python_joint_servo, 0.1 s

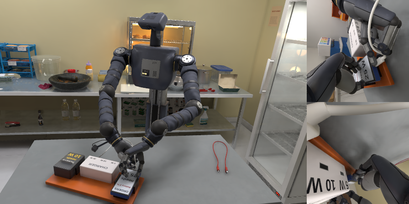R joints 57 -4 -62 32 100 -44 158, 686 131 45, 67 73 -15, -54 34 -77, 0, tips 2 46 120, 21 52 126, 6 45 63, -10 43 57, -22 41 51. L joints 51 21 -44 59 56 -42 -64, 746 156 70, 56 19 -80, -35 94 -3, 28, tips 15 -25 124, 21 -68 126, 4 -68 125, -12 -69 122, -28 -71 109. Torso joints 771. Base. Camera 1413 430 666, -89 -27 -35, -31 95 6
right.servo_j([0.991, -0.070, -1.084, 0.555, 1.752, -0.767, 2.764])
right.gripper.move(0.000)
right.move_thumb(0.002, 0.046, 0.120)
right.move_index(0.021, 0.052, 0.126)
right.move_middle(0.006, 0.045, 0.063)
right.move_ring(-0.010, 0.043, 0.057)
right.move_little(-0.022, 0.041, 0.051)
left.servo_j([0.886, 0.358, -0.775, 1.029, 0.972, -0.732, -1.115])
left.gripper.move(0.028)
left.move_thumb(0.015, -0.025, 0.124)
left.move_index(0.021, -0.068, 0.126)
left.move_middle(0.004, -0.068, 0.125)
left.move_ring(-0.012, -0.069, 0.122)
left.move_little(-0.028, -0.071, 0.109)
torso.move(0.771)
base.move(0.000, 0.000, 0.000)

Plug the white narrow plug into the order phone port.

right.servo_j([1.006, -0.101, -1.057, 0.481, 1.774, -0.774, 2.705])
right.move_thumb(0.015, 0.048, 0.121)
right.move_index(0.019, 0.037, 0.120)
right.move_little(-0.021, 0.041, 0.052)
left.servo_j([0.889, 0.339, -0.787, 0.977, 0.983, -0.737, -1.142])
left.gripper.move(0.030)
left.move_thumb(0.015, -0.026, 0.125)
left.move_index(0.025, -0.073, 0.127)
left.move_middle(0.004, -0.069, 0.125)
